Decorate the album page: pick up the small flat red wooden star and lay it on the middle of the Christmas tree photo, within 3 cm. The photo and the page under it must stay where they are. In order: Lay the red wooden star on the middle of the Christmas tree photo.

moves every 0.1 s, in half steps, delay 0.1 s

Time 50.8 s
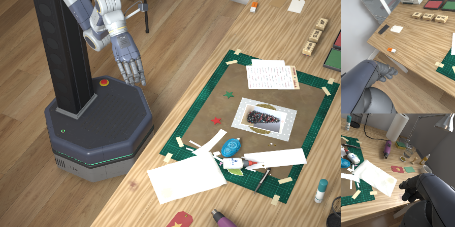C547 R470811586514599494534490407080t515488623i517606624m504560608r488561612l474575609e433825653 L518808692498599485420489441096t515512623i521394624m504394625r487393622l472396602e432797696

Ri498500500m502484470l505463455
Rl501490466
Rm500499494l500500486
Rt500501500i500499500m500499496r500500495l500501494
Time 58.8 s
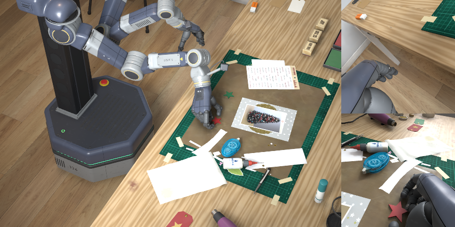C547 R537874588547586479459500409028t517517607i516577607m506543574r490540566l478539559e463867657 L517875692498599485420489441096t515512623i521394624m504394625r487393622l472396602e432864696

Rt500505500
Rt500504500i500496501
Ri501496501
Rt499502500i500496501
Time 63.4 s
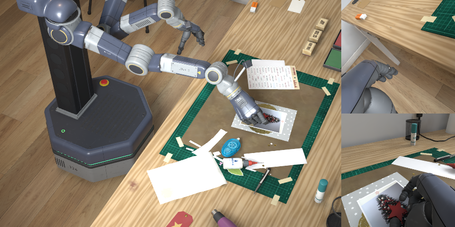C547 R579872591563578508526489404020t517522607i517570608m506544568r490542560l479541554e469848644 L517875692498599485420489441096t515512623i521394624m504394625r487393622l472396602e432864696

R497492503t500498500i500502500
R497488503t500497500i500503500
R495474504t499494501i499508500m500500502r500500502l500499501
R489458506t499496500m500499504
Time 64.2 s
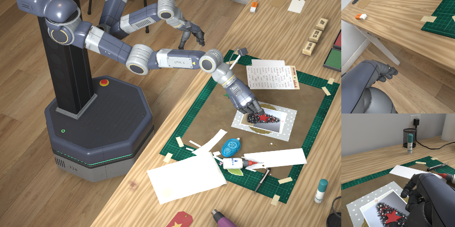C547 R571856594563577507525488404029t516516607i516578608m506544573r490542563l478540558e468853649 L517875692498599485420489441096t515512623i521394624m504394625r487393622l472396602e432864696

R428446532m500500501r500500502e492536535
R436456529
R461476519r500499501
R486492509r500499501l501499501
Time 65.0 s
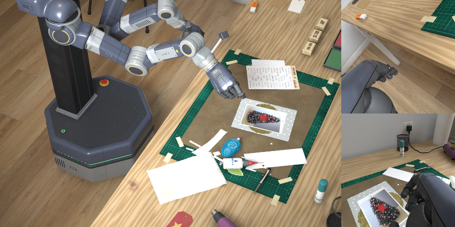C547 R558847600563578507526488404029t516516607i516578608m506544574r490540566l479539560e467860655 L517875692498599485420489441096t515512623i521394624m504394625r487393622l472396602e432864696

hold
hold
hold
hold
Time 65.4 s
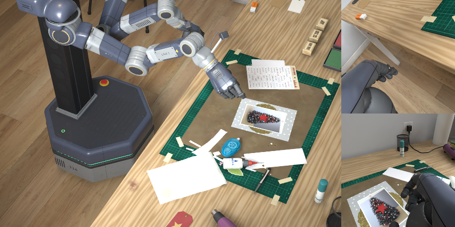C547 R558847600563578507526489404029t516516607i516578608m506544574r490540566l479539560e467860655 L517875692498599485420489441096t515512623i521394624m504394625r487393622l472396602e432864696

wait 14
R498498501
done
